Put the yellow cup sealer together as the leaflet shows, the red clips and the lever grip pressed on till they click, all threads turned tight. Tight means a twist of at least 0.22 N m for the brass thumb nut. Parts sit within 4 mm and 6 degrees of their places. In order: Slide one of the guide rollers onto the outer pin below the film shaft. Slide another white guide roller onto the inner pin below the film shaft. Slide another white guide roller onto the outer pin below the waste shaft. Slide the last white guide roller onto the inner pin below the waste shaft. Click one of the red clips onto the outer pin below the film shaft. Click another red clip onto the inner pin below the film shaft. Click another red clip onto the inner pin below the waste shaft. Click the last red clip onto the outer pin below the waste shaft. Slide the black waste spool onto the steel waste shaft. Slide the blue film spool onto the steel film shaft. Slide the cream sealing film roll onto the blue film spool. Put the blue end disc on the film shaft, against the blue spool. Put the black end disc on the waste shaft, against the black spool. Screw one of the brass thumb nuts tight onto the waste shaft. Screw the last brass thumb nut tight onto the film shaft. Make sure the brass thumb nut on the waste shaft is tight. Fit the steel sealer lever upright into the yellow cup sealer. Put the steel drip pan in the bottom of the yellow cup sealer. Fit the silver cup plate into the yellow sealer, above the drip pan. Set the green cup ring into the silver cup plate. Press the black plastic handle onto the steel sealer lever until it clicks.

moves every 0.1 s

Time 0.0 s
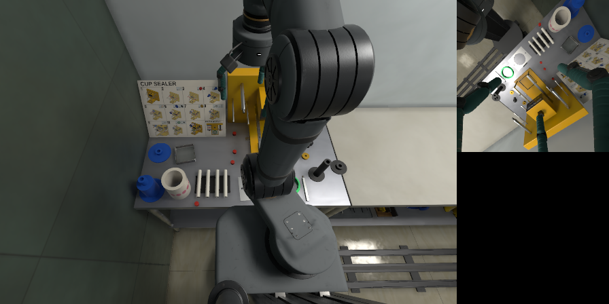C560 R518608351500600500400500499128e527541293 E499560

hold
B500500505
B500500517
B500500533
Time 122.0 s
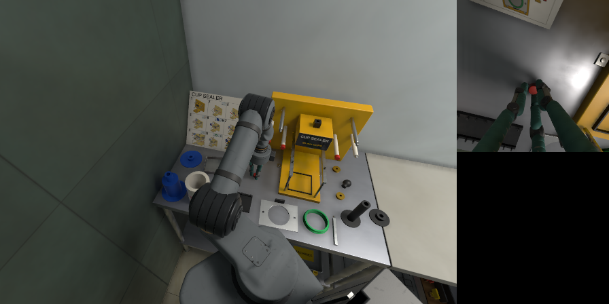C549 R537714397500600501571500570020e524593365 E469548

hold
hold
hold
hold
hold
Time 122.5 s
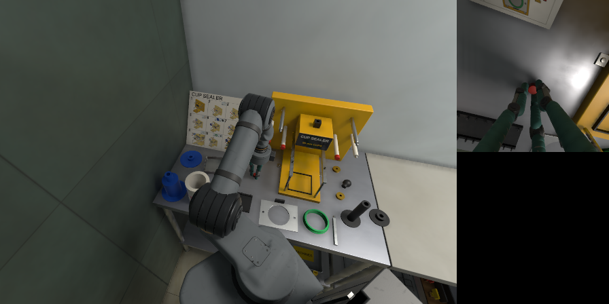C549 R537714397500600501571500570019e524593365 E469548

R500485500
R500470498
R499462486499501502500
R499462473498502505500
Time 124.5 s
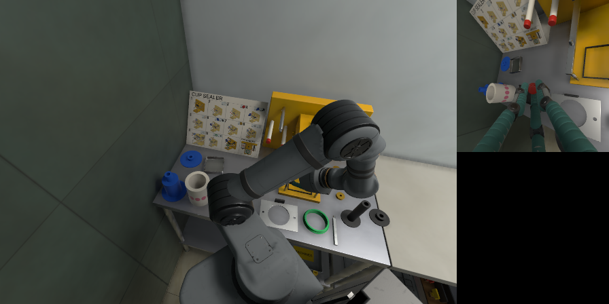C549 R556666364453567558584515552019e556568318 E469548

R535493512517508500500
R537494512516509498500
R539495511516510497500
R540495510515510496500
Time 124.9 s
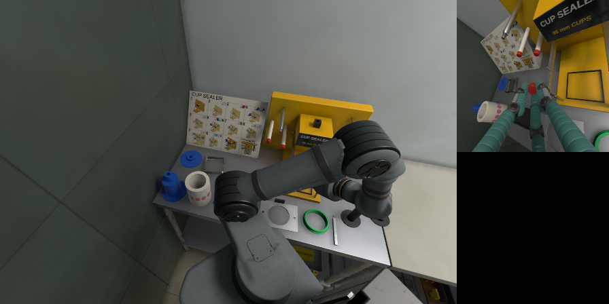C549 R572663369463551578591501542019e567575312 E469548

R542497509515510494500
R543498509514510493500
R544499507514511493500e515523490
R543499506513511493500e512526491
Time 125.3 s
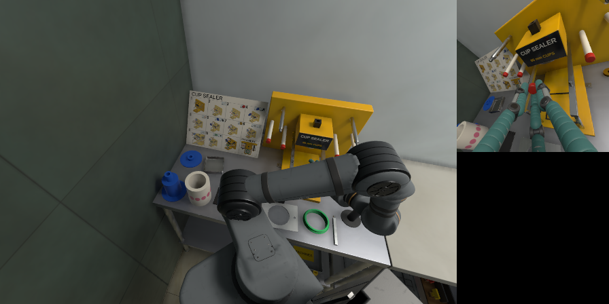C549 R591662373480536591595484527019e575584308 E469548

R544500504512511492500
R544502503512512491500
R545504501511513491500
R543504500510512490500
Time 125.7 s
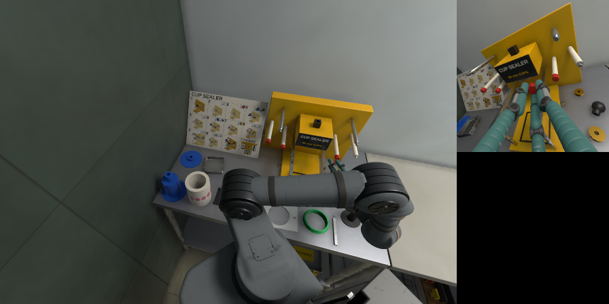C549 R611663373500520598595468507019e581597304 E469548

R543506500509512490500
R542508501509513490500
R542511501509513490500
R540513503507513490500
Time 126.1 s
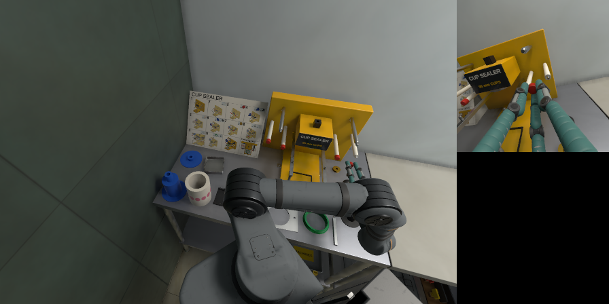C549 R630667373519505598588455485019e586611304 E469548

R531511510505510492500
R520507517503506496500
R510503516
R503501512
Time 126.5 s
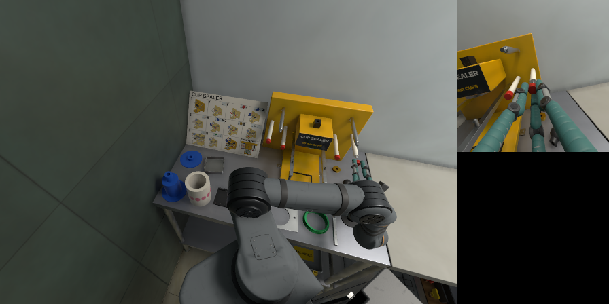C549 R638669379527499596584450476019e589620308 E469548

R500500506
hold
R500500501
hold
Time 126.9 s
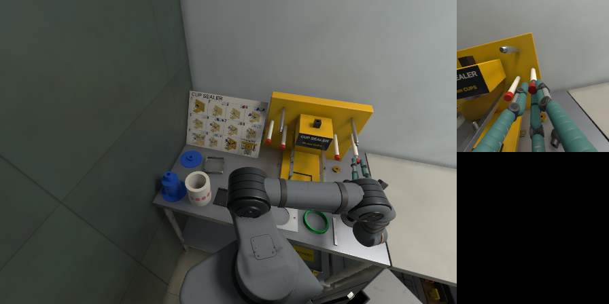C549 R638669380527499596584451476019e589619310 E469548

R500500501
R502500505
R504501510499500500500
R504501511
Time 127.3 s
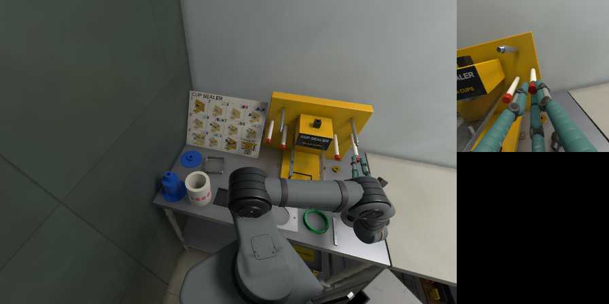C549 R639670383526500596584451477019e589619311 E469548

R503500509
R501500505
hold
hold
hold
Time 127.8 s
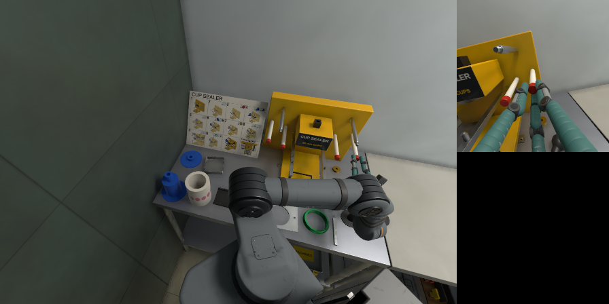C549 R639670385527500596584450477019e589620313 E469548

R500500504
R501500508
R502501510
R503501512
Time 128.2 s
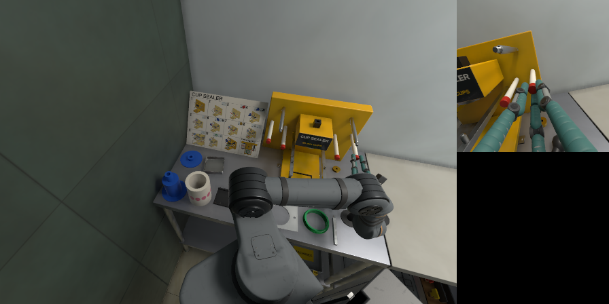C548 R640669386527500596584451477019e590620315 E469548

hold
R503501512
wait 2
R501501507
R500501502
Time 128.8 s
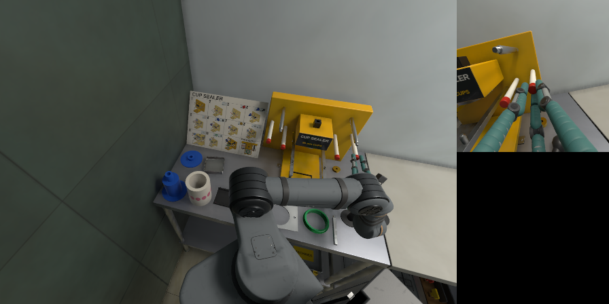C548 R640669386527500596584451477019e590620315 E469548

R499501500
R499501499
hold
hold
R499501499499499500512
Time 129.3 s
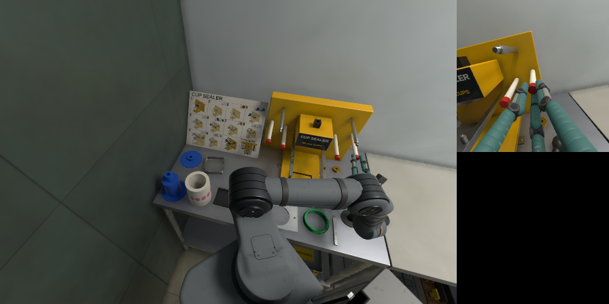C549 R640669385527500596584451477019e590620314 E469548

hold
hold
hold
hold
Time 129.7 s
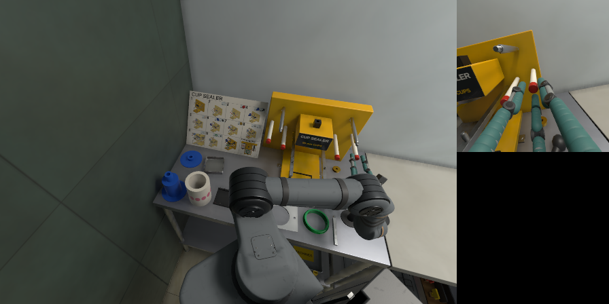C549 R639670385526501597584450478032e590619314 E469548

hold
R498500492
R495499477
R500495467496500501521
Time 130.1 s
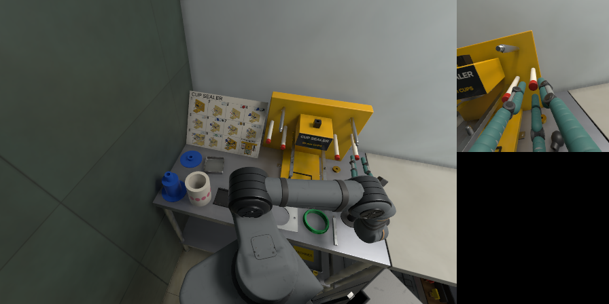C549 R638670381526501597584450478032e589619310 E469548

R512490464489498501500
R519488468484497502500
R520489472482497503500
R517490476482497503500
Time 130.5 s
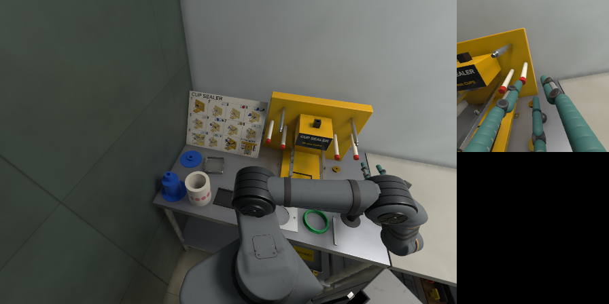C549 R644665367523521595586450491052e591604303 E469548

R515491478482497502500
R513493479482497502500
R511494480481498502500
R508496481481498502500
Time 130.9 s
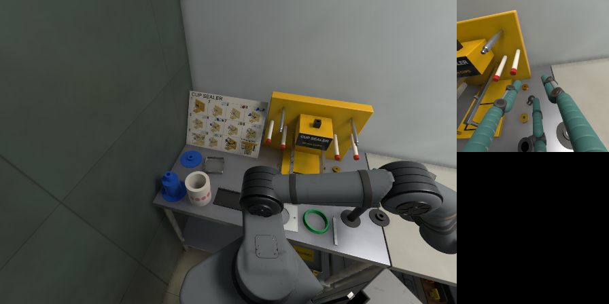C549 R650662358518548586588452508053e591591302 E469548

R506496483482497502500
R505498484482497503500
R503499485482498503500
R500500486482498502500
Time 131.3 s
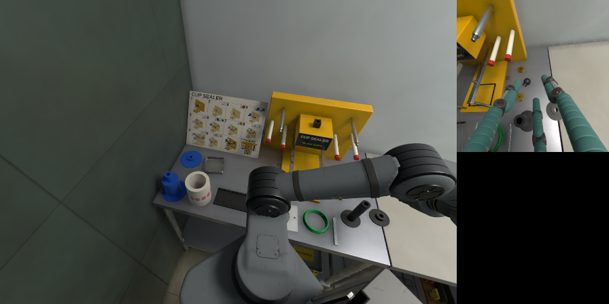C549 R652661350513570571589460523053e591582305 E469548

R497501487482497502500
R495503488482497503500
R494504489481498503500
R492505491481497502500
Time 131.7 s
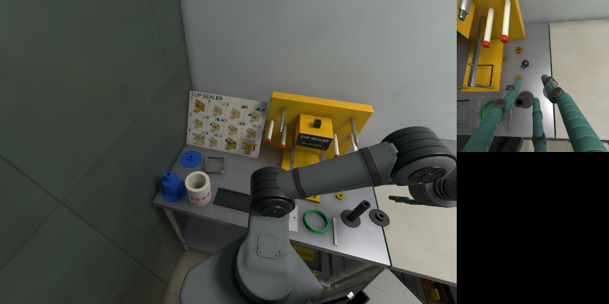C549 R650662345508587549589472536053e590577311 E469548

R489506492482497502500e492498518
R487507493482497503500e493500519
R485509494481497503500e494498521
R483510496481497502500
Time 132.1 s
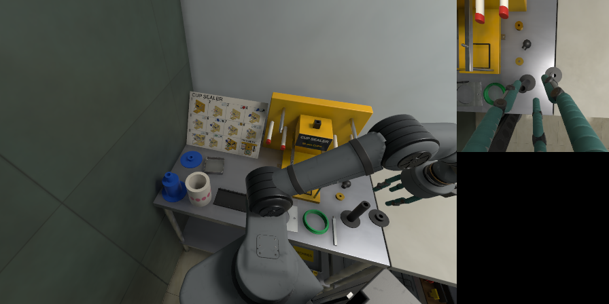C549 R645666341503597524588486546053e588576319 E469548

R479512498482498502500
R479515500485498502500
R485520500489498502500
R492521500494499501500
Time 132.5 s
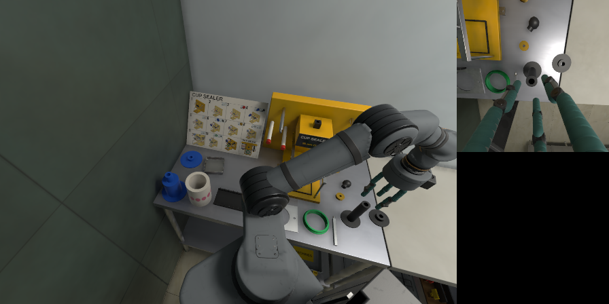C549 R638672341500600502587499550053e585577327 E469548

R497516500
R499508500
hold
hold
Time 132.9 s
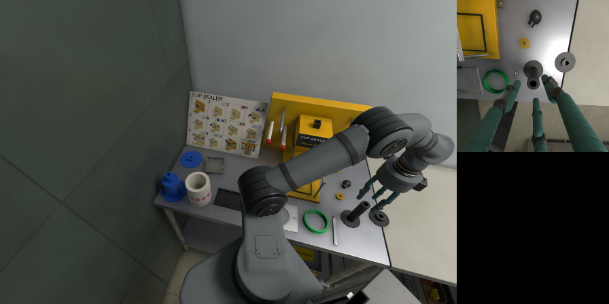C549 R637677341500600500587500550053e585579329 E469548

hold
hold
R500512500
R500523501
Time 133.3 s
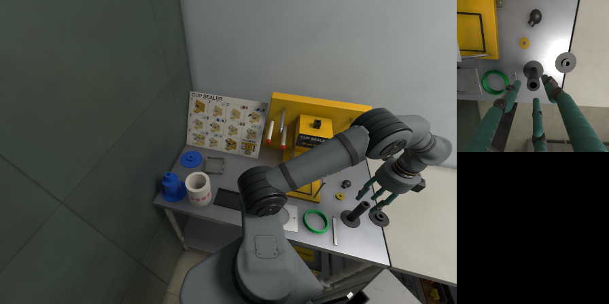C549 R637680341500600500586500550053e585580329 E469548

R501527501
R501524501500500499500
R500519500
R499513499
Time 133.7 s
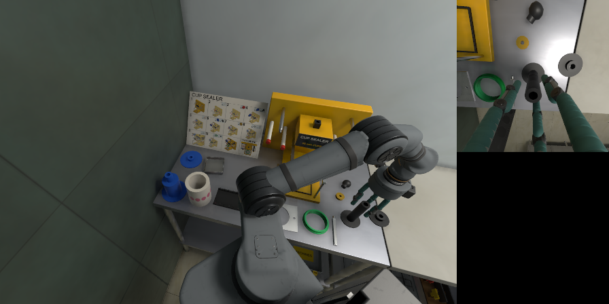C549 R637690341500600500587500550053e587586330 E469548

R500506499
hold
R500500501
R500500501500500500460
R500500500500500500460
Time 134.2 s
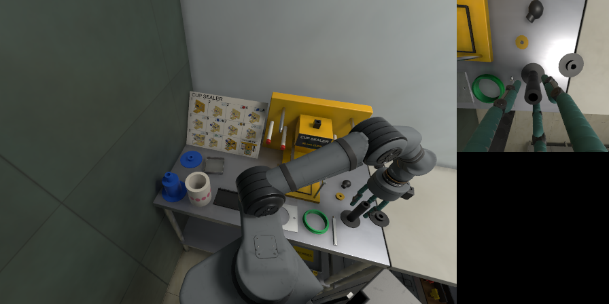C549 R637691341500600500587500550051e588587330 E469548

R500500500500500500460
R500500500500500500460
R500500500500500500463
hold
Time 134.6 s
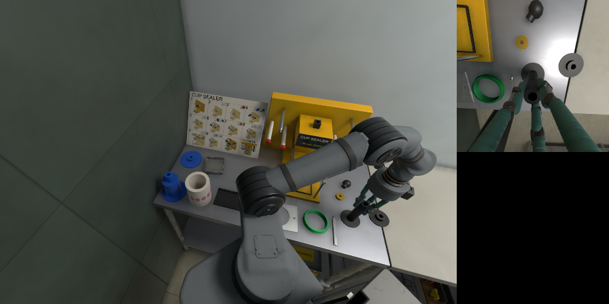C549 R637691341500600500587500550030e588587330 E469548

hold
hold
hold
hold
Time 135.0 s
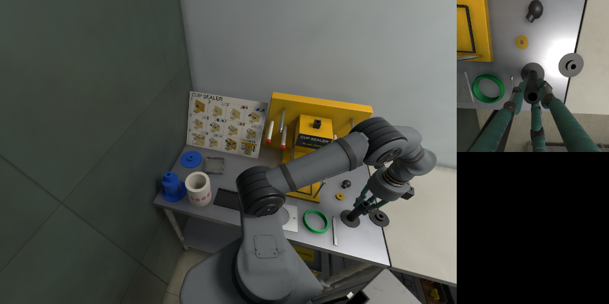C549 R637691341500600500587500550029e588587329 E469548

R500484500
R499467499501501500500
R496455493505502501500
R492452486509504502500
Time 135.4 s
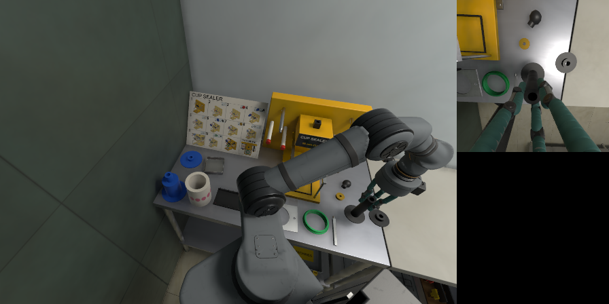C549 R636676339500600505588497548029e584580327 E469548

R489454483514505502500
R487459482516506503500
R487464484517507503500
R488468487518507503500
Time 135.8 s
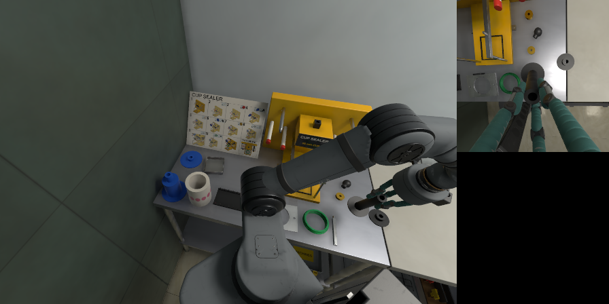C549 R630659333499596529592489538029e577568315 E469548

R489471490518507503500
R490473492518507503500
R491475494518507503500
R491478495518507503500
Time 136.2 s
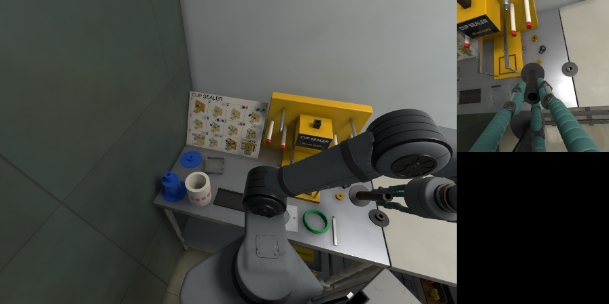C549 R626647329500585553596484525029e574563304 E469548

R492481497518506503500
R493483499518506503500
R493486502518507503500
R493489503518507503500
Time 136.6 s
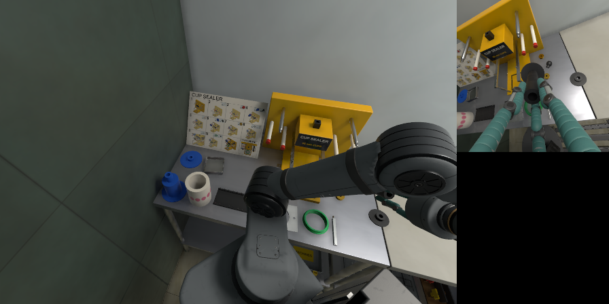C549 R623641329504567574598483510029e573563296 E469548

R493491505518506502500
R494493507517506502500
R495496509517507503500
R496499511518507503500
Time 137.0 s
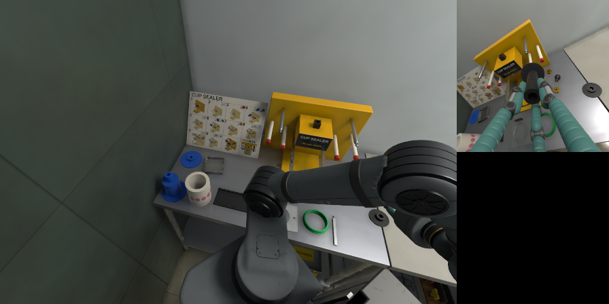C549 R620638333511546588599486496029e573566290 E469548

R496502512518506503500
R497504514517506502500
R498506516517507502500
R498509519517507503500
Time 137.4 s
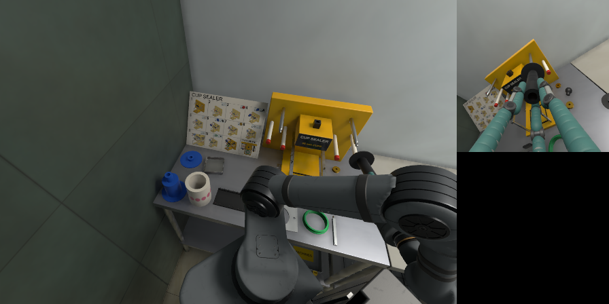C549 R619640339519521596598492482029e577574285 E469548

R498514522517506503500
R500517525517506502500
R503515526512505501500
R504511526507503501500
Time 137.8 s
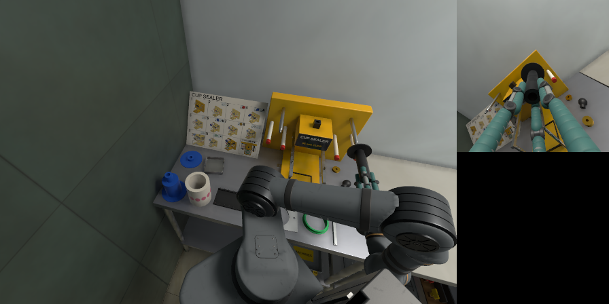C549 R620647350526501597597499474029e584589285 E469548

R503505520
R502501513
R501499505
hold
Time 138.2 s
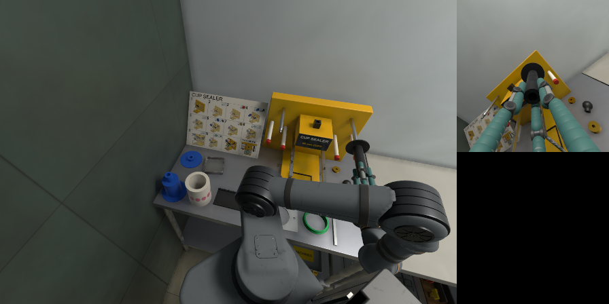C549 R621647355527500596596500473029e586591289 E469548

hold
hold
R503501505
R504502510500499500500
R504502512
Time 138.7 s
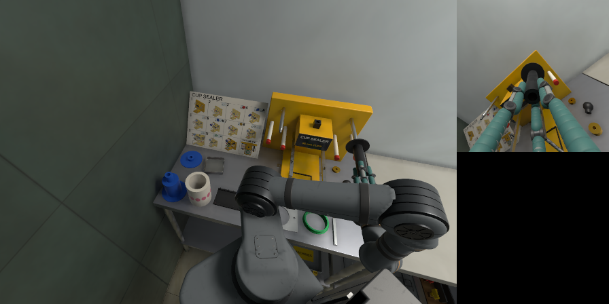C549 R622648357526500597597500474029e587592291 E469548

R503500510
R502499509
R502500507
hold
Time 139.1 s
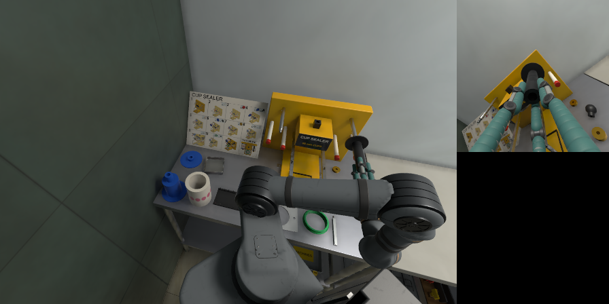C549 R623648361526500597597500474029e588592294 E469548

R500500501
hold
hold
R503500512
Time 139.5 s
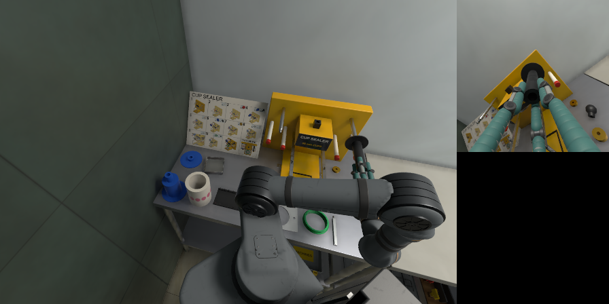C549 R623648361526500597597500474029e588592294 E469548

R506500523
R508500530
R508500530
R508500529
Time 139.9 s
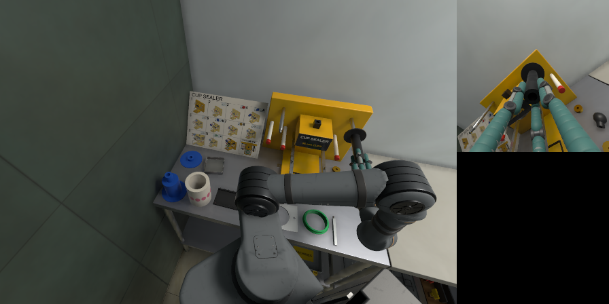C549 R626648373525500597597500475029e589593303 E469548

R509500529
R509500531
R508500531
R508500529
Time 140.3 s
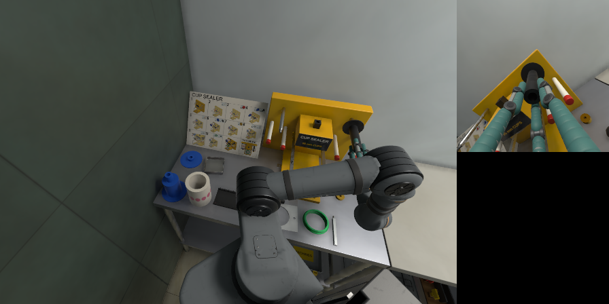C549 R630648386525500597597500475029e590593314 E469548

R508500527
R506500521
R504501515
R504500511
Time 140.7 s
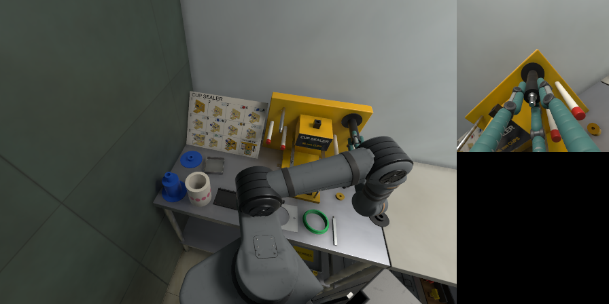C549 R632648396526500597597500474029e591594321 E469548

R503500509
R502500505
hold
hold
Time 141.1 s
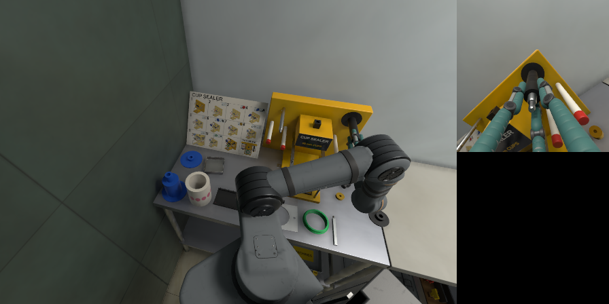C548 R633648398526500597597500474029e591595323 E469548

R501501502500500500515
hold
hold
hold
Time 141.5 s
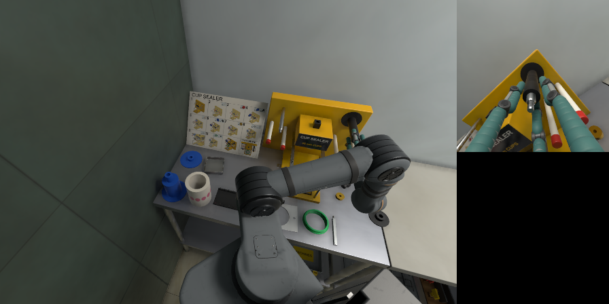C549 R633648398526500597597500474044e591595323 E469548

hold
R500499501
R498500494
R495500481
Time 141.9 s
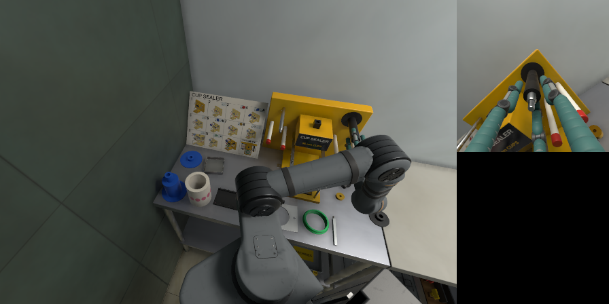C549 R632648396526500597597500474045e590595322 E469548

R492499467
R489499458
R488492459500500500508
R491479467e488482475
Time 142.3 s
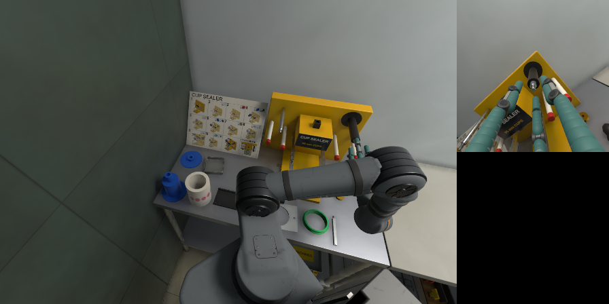C549 R628645380527500596596500473047e589591311 E469548

R494465478
R497455490
R500451498
R501450501
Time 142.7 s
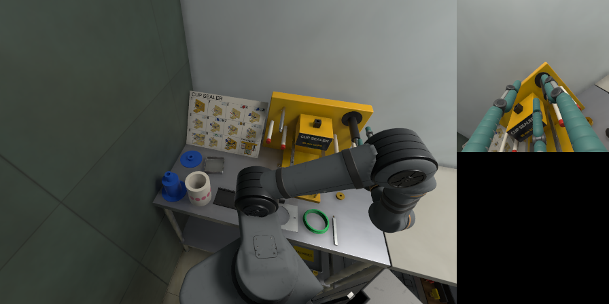C549 R627626376527501596596500473053e580576307 E469548

R501450501
R501450500
R500451500
R501453500
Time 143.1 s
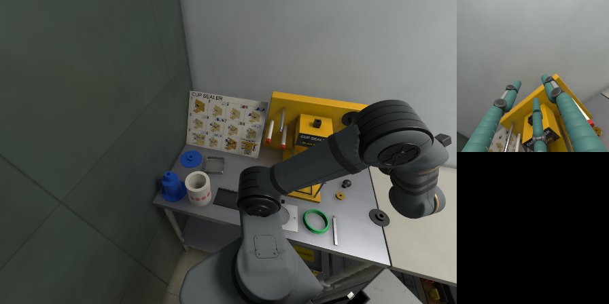C549 R627604376526501596596500474053e569562309 E469548

R501460500
R500468500
R500480500
hold
